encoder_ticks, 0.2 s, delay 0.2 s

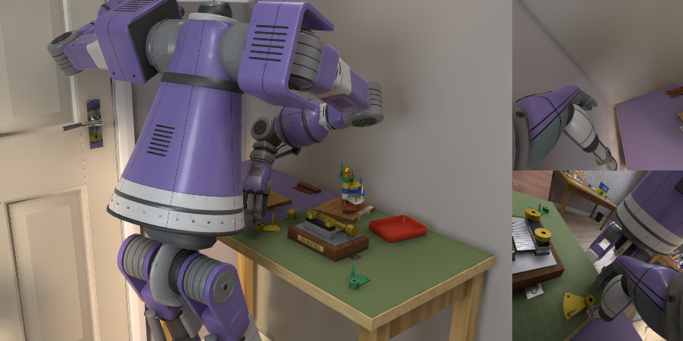R joints 82 9 -110 93 101 -80 -111, 230 11 841, 0 0 -100, -97 -24 0, 35, tips 15 21 125, 24 72 126, 7 72 125, -10 40 66. L joints 35 79 6 114 76 -85 23, 423 399 1178, 0 0 -100, -100 0 0, 96, tips 15 12 123, 21 -106 124, 4 -106 125, -13 -107 122. Torso joints 506. Base. Camera -917 -731 1420, 79 52 -32, 55 -83 1
2981,2153,797,3109,3201,1136,786,35,15,21,125,24,72,126,7,72,125,-10,40,66,2447,2943,2118,3349,2907,1085,2307,96,15,12,123,21,-106,124,4,-106,125,-13,-107,122,506,0,0,2048

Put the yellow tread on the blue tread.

2963,2142,774,3073,3191,1157,761,35,15,21,125,24,72,126,7,72,125,-10,40,66,2448,2943,2117,3349,2907,1085,2308,96,15,12,123,21,-106,124,4,-106,125,-13,-107,122,507,0,0,2048
